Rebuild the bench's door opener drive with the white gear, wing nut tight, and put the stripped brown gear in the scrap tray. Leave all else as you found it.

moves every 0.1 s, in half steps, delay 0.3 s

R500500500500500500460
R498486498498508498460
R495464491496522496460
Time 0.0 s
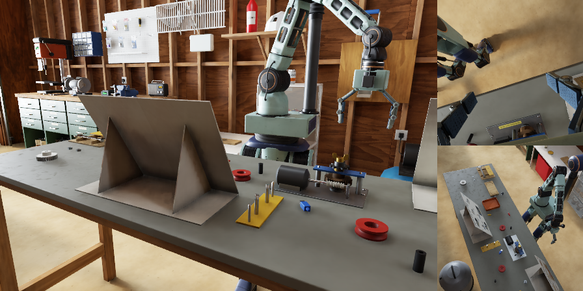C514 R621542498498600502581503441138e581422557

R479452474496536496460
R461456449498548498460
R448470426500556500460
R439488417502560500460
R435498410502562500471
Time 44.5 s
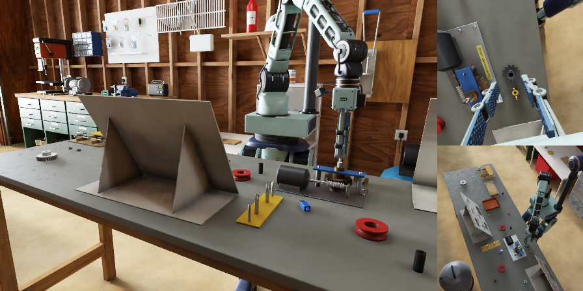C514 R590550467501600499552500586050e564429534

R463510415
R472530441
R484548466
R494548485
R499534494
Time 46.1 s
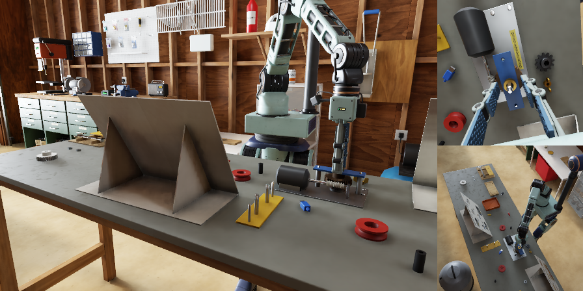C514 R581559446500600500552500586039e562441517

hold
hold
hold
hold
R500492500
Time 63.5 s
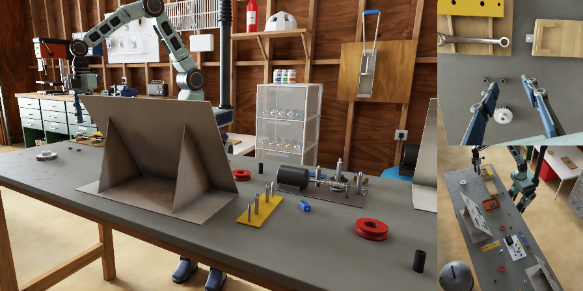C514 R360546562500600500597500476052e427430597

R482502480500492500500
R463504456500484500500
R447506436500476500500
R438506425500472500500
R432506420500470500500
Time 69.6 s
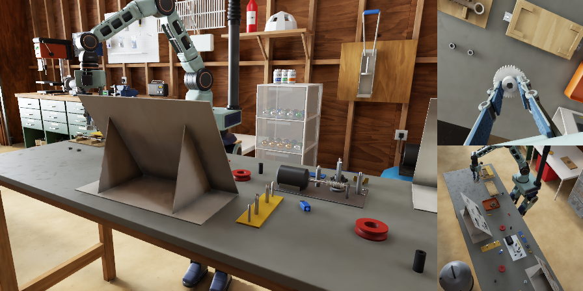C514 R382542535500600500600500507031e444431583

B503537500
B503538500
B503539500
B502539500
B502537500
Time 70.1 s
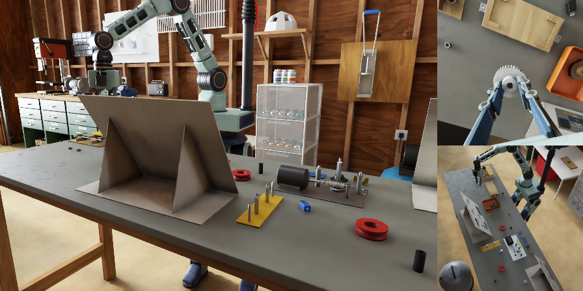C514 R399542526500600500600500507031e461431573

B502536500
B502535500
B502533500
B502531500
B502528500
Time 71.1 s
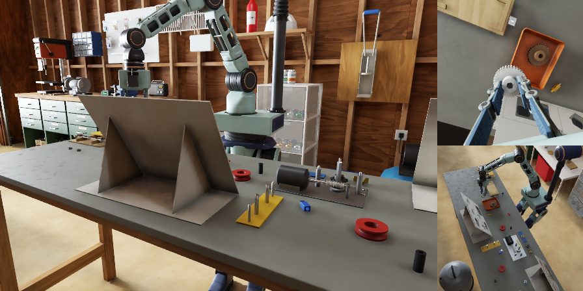C514 R430542508500600500600500507031e491431556

B501507500
hold
hold
hold
hold
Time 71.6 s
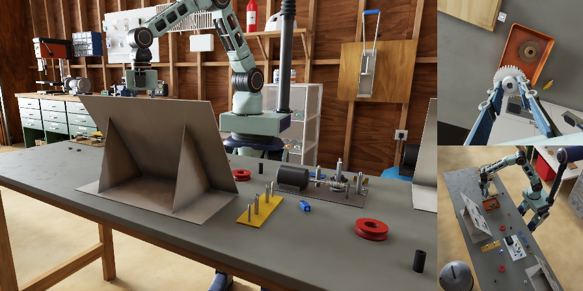C514 R436542504500600500600500507031e496431553

hold
R521500492500496500500
R546500483500492500500
R572498472500486500500
R586498465500484500500
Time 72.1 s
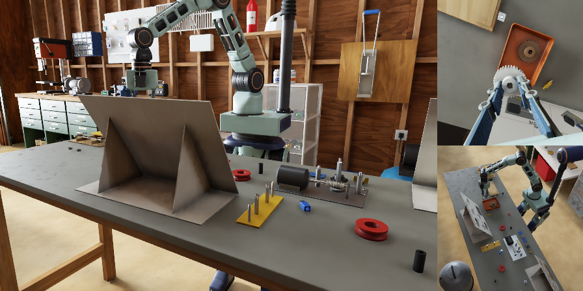C514 R436542504500600500600500507031e496430554

R593500462500482500500
R601500459500482498500
R601498461500482498500
R601498459500480500500
R603500459500480500500
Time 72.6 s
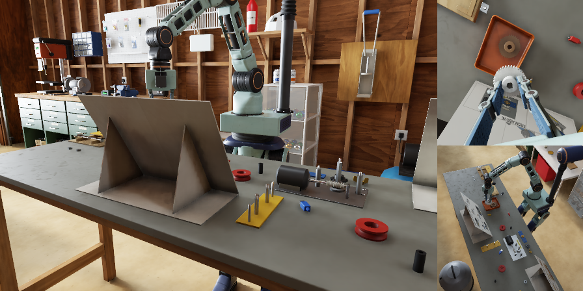C514 R457542496500600500598500521031e506426554

R603500459500480498500
R601500461500480498500
R599500461500482498500
R603500459500482500500
R603500459500480500500
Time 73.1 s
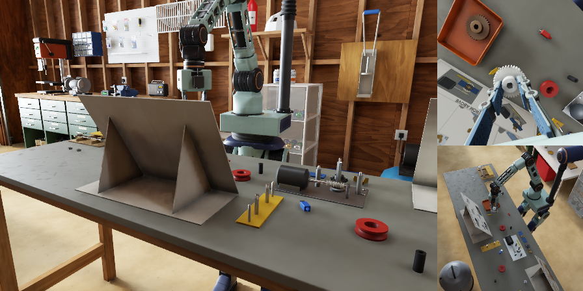C514 R485542485500600500592500539031e514425553

R599498461500480498500
R599498459498482498500
R603500459498482498500
R603500459500480500500
R599500461500480500500
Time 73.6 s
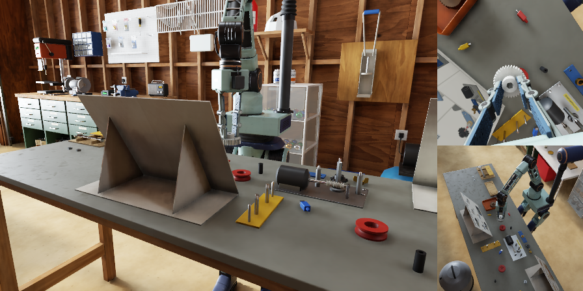C514 R512542474500600501584500554031e521426547

R599500461498482498500
R601500459498482498500
R601500459498480500500
R599500461500480500500
R601498461500482500500
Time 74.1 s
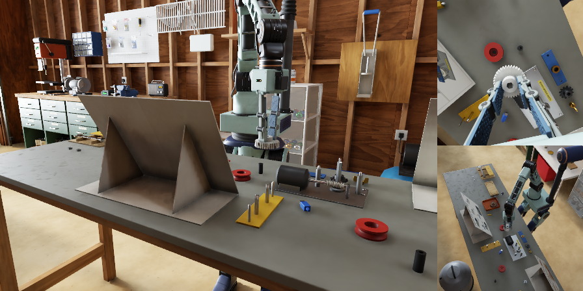C514 R540542462500600500573500569031e528431537

R603500459498482498500
R599500461498480498500
R584502465498484500500
R570504471498488500500
R546510481498490498500
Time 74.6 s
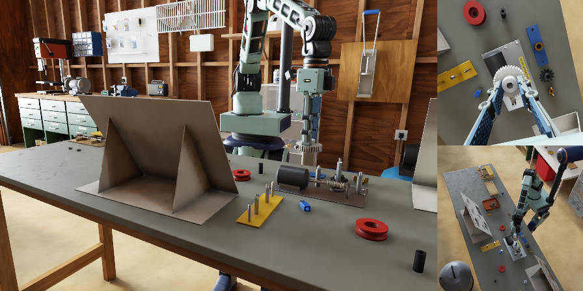C514 R567542451500600501559500580031e538440525

R527510489
R511506495
R502502500500498500500
hold
R500500500500500500500
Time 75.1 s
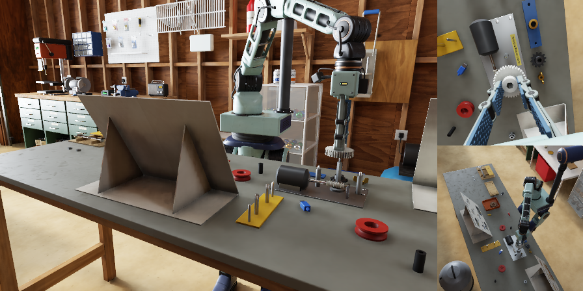C514 R581544445500600500552500586031e543446520

R500500500
R500508500
R500516500500498500500
R500520500
R500518500
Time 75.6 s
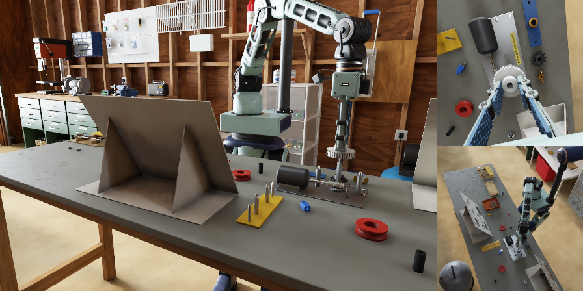C514 R581545446500600500551500586031e543446520

R500518500
R500516500
R498510500
hold
hold
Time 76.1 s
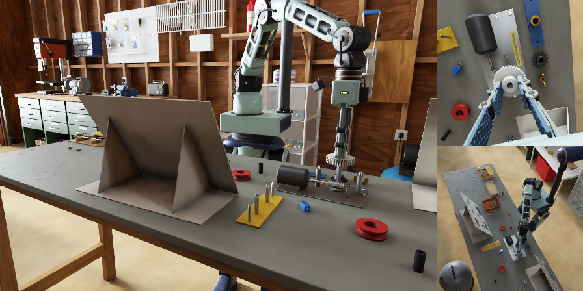C514 R581550446500600500550500586031e543448518

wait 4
R498500500
hold
hold
R498522500
R498544500
R498554500
R498550500
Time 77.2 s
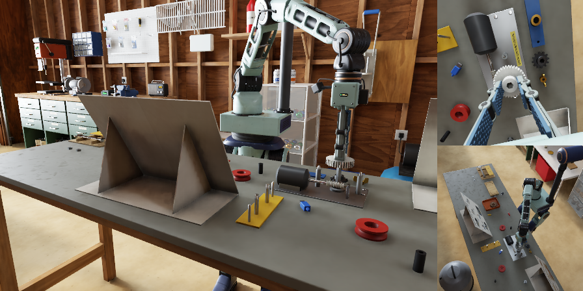C514 R581552446501600500550500586031e543449518

R498538500
R498522500
R498510500
hold
hold
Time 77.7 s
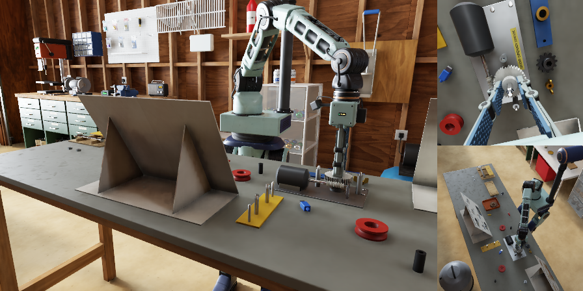C514 R581563446500600500550500586031e544453515

hold
R498502500500500502513
hold
hold
hold
R502488500
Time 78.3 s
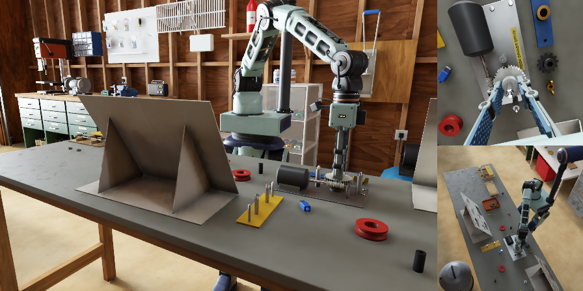C514 R581564446500600500551500586037e545453514

R500470500
R500452500
R500440500
R497442510500500500506
R491450527
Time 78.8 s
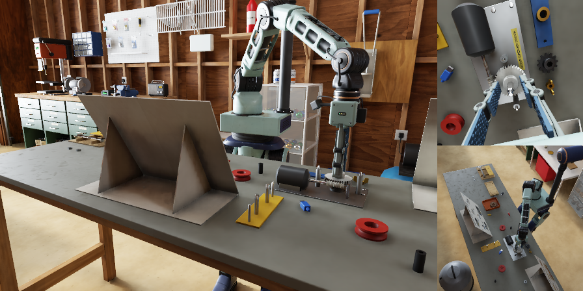C514 R581559446499600500550500586044e544451516

R480468554
R471484581
R465494601
R464498607502502500500
R465512599
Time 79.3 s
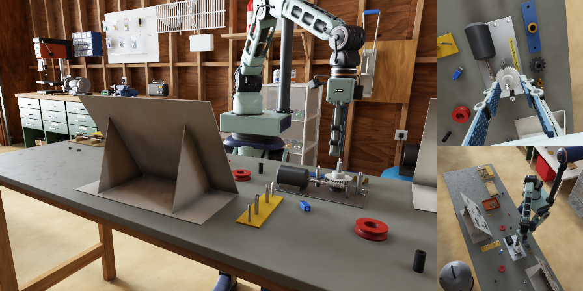C514 R578547454500600499551501586046e540439527

R468536589502502500500
R479556564
R490568533
R497564510
R498546500
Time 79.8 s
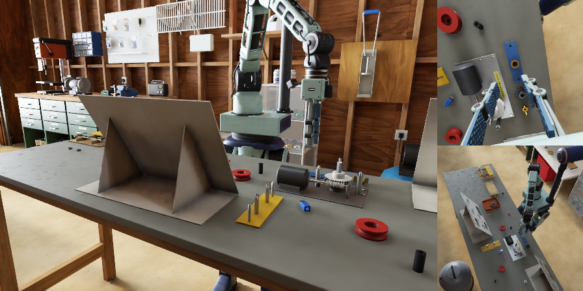C514 R569552480500600499552501586050e536428542

R500526500
R502510500
hold
hold
R498514498500502500500
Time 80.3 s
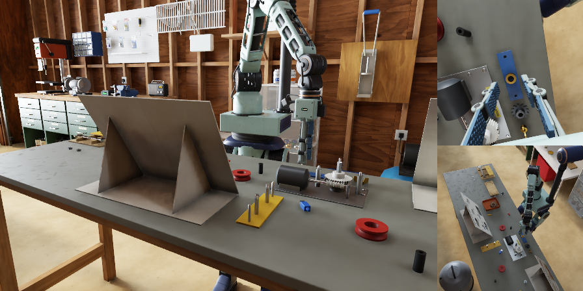C514 R568564482500600500552500586050e537432536

R500530498
R500536498
R500532502
R500522502
R500514500
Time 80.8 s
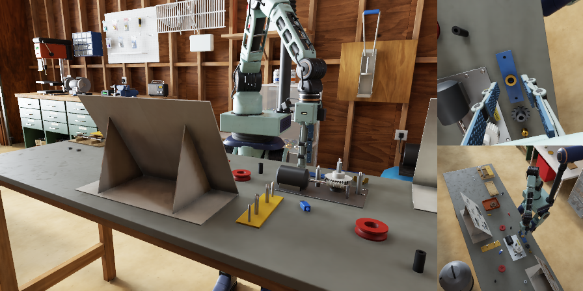C514 R568569482500600500552500585050e538434533

hold
R500502500
R500500500500500500460
R500500500500500500460
R500500500500500500460
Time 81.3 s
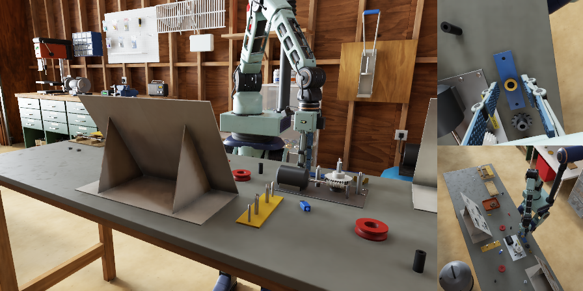C514 R568573482500600500552500585050e539436531

R500500500500500500460
R500500500500500500470
hold
hold
hold
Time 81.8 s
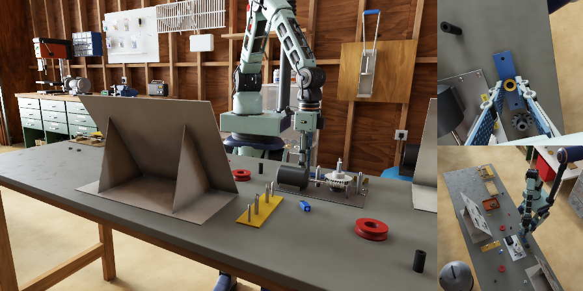C514 R568573482500600500552500585025e539436531

R500484500
R500464500
R500442500
R500426500
R500414496
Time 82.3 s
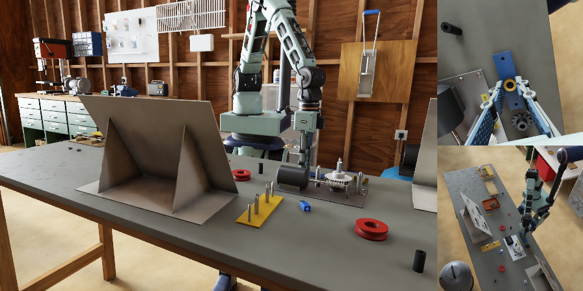C514 R568571482500600500552500585025e538434533

R505410489
R512426465
R521448438
R529476419
R532494413
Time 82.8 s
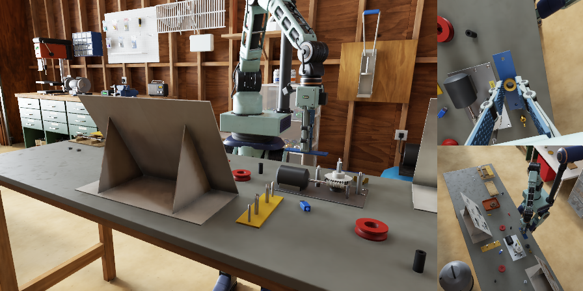C514 R569550480500600499552501585025e536428543

R532500409
R530500413
R527502422
R521506436
R515508459
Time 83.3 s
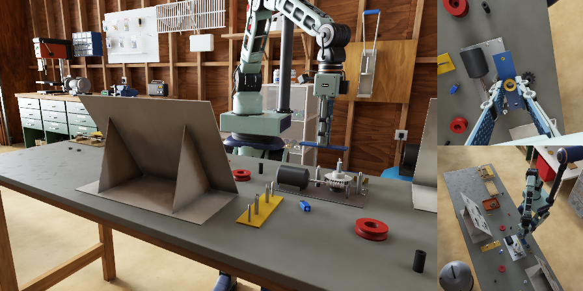C514 R577545458499600501552499585025e540440526

R509508477
hold
R500500498
hold
hold
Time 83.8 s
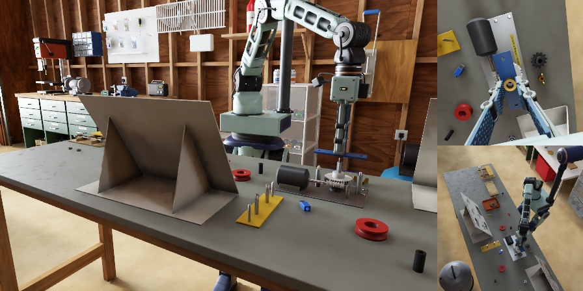C514 R581547446500600500552500585025e543447519

R500508500
R500516500500502500500
R500520500
R502518500
R500518500
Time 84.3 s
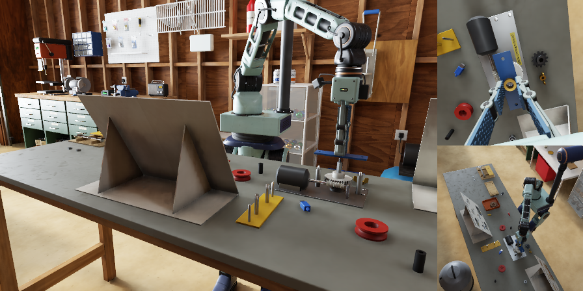C514 R581548446500600500552500585025e543448519

R500516500
R498510500
hold
hold
R500506498
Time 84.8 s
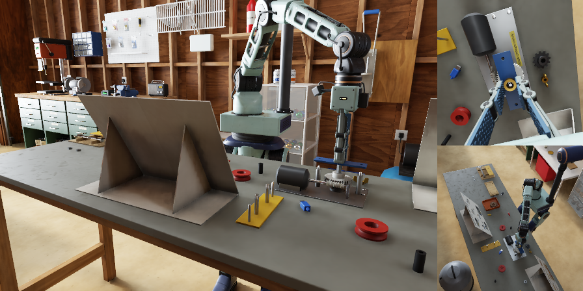C514 R581553446500600500553500585025e544449517

R500516498
R500520500
R498516500
R498514500
R500514498
